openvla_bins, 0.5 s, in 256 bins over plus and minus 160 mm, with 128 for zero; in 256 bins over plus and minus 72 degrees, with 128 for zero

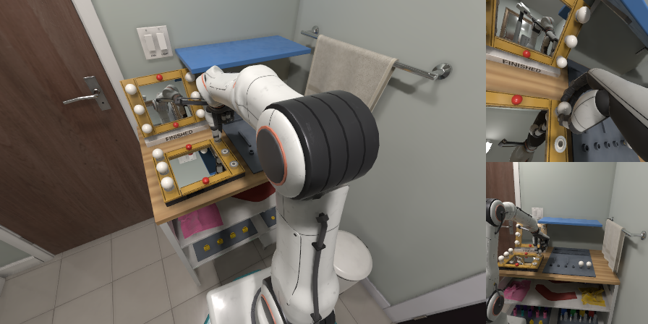R -110 -119 822, -1 71 70, -6 -70 71, 29, tips 21 41 176, 33 92 177, 8 91 176, -14 61 79, -31 59 72. Base. Head -20 45. Camera 584, 0 -71 -71

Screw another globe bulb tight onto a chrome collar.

129 127 128 128 177 176 27 128 128 128 128 128 128 128 128 128 128 128 128 128 128 128 128 128 128 128 128
